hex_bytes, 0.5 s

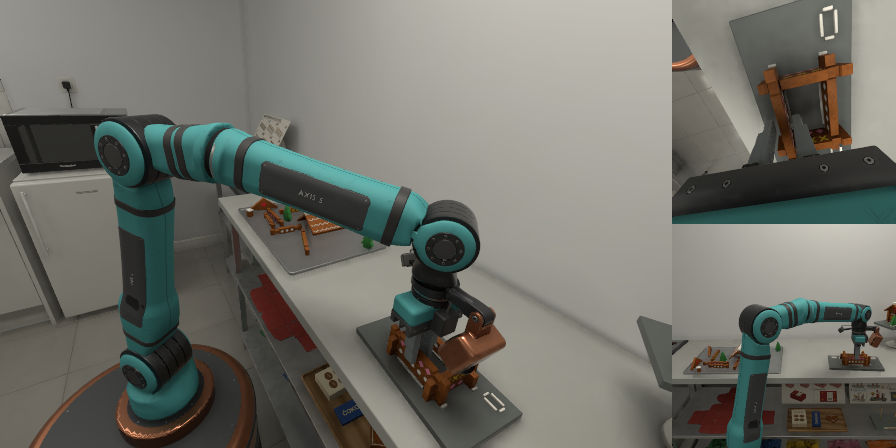R 163 409 377, 0 100 0, 89 0 45, 24. Camera 473, 2 42 91, 100 -5 0

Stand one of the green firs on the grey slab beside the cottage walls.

A548015C97F380177AC82
